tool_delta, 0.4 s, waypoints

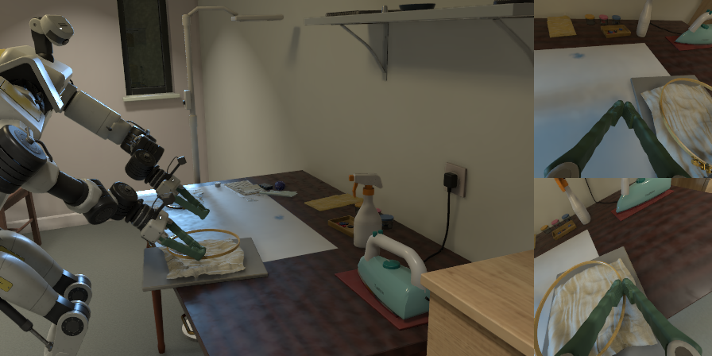R -196 564 1316, 77 63 10, 2 14 -99, 0. L -217 555 1610, 76 64 -6, -8 0 -100, 0. Camera 1379, -1 27 96, 100 3 0

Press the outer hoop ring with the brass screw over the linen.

R494501506499500500500 L500500500
